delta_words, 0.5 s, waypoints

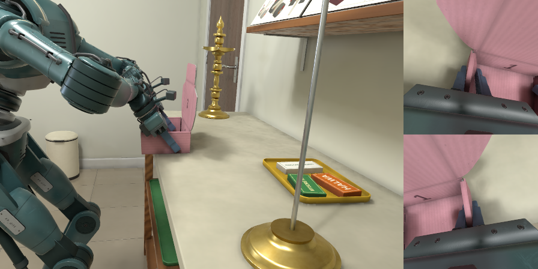R -62 274 885, 61 78 12, 19 0 -98, 9. L -93 259 1077, 64 76 12, 19 0 -98, 21. Base. Camera 1096, 1 25 97, 100 -6 0

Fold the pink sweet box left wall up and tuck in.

R down 4 tipright 1 close 9 L down 8 away 6 tipaway 1 close 13 B500500500
